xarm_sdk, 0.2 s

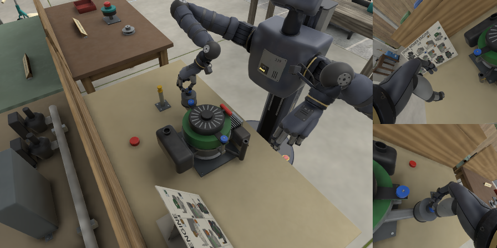R 456 -195 942, 1 0 -100, 78 -63 1, 0, tips 26 50 118, 23 61 125, 6 63 125, -10 42 58, -21 40 53. L 462 300 1071, -1 0 -100, -100 1 1, 63, tips 15 -8 124, 24 -85 125, 6 -85 125, -10 -40 66, -21 -39 60. Base. Camera 932 450 1639, -37 -53 -76, -78 62 -4
right.set_servo_cartesian([455.5, -194.8, 941.9, 179.5, -0.6, 51.0])
right.set_gripper_position(0)
right.move_thumb(26.3, 50.3, 117.8)
right.move_index(23.0, 60.7, 125.1)
right.move_middle(6.4, 63.1, 125.4)
right.move_ring(-9.8, 42.4, 58.1)
right.move_little(-21.4, 39.9, 53.4)
left.set_servo_cartesian([462.3, 299.7, 1071.4, 179.6, -0.1, -90.7])
left.set_gripper_position(554)
left.move_thumb(14.9, -7.7, 124.3)
left.move_index(24.1, -85.4, 125.4)
left.move_middle(6.3, -85.3, 125.5)
left.move_ring(-9.6, -39.9, 65.6)
left.move_little(-21.5, -39.1, 59.6)
base.move(0.0, 0.0, 0.0)

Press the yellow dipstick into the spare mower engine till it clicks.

right.set_servo_cartesian([449.7, -195.0, 940.8, 179.8, -0.2, 51.3])
right.set_gripper_position(303)
right.move_thumb(13.6, 19.8, 124.5)
right.move_index(23.6, 70.4, 125.8)
right.move_middle(6.3, 72.2, 125.4)
right.move_ring(-9.9, 41.2, 61.9)
right.move_little(-20.7, 39.4, 59.7)
left.set_servo_cartesian([460.5, 299.5, 1072.2, 179.7, -0.1, -90.7])
left.move_index(24.0, -85.5, 125.4)
left.move_middle(6.2, -86.0, 125.5)
left.move_ring(-9.6, -40.0, 65.5)
left.move_little(-21.4, -39.0, 59.3)
